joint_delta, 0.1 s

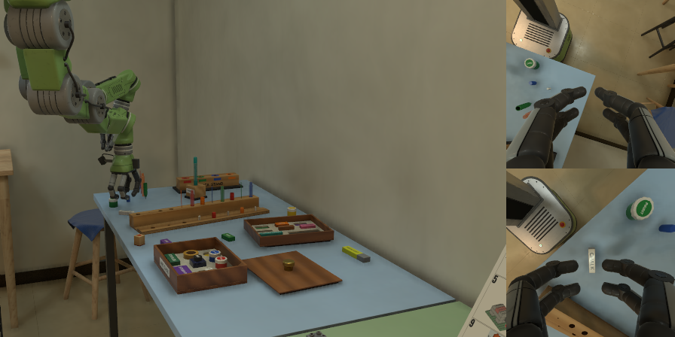R joints -60 17 45 18 29 -97 39, 334 248 57, 0 0 -100, 62 78 0, 30, tips 18 -23 130, 18 23 130, -18 23 130, -18 -23 130. L joints 48 10 53 37 105 151 -5, 342 562 171, -31 -4 -95, -32 95 6, 11, tips 18 13 147, 18 -14 147, -18 -26 147, -18 28 147. Torso joints 774. Base. Camera -13 -1641 572, 38 90 -21, 92 -39 1

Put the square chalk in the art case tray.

R501504487500494514493501t500500500i500500500m500500500r500499500 L499497504500498502499500t500499500i500500500m500500500r500499501 B500500500
